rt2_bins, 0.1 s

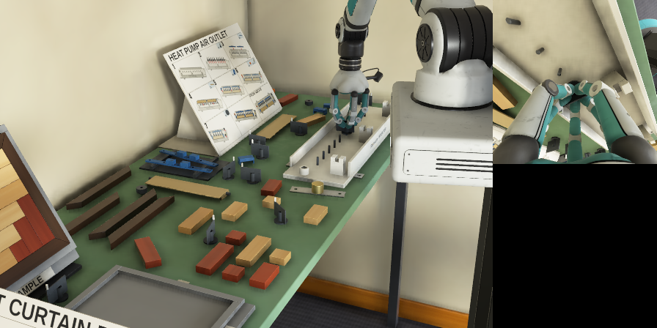R 271 -550 50, 1 7 -100, 26 96 7, 11, tips 0 -13 145, 11 -5 146, 8 11 146, -8 11 146, -12 -6 145. Base. Camera 191 1220 688, 19 -90 -40, -98 -19 -3

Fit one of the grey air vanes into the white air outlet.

0 128 128 127 128 128 128 255 128 128 128 128 128 128 128 128 128 128 128 128 128 128 128 128 128 128
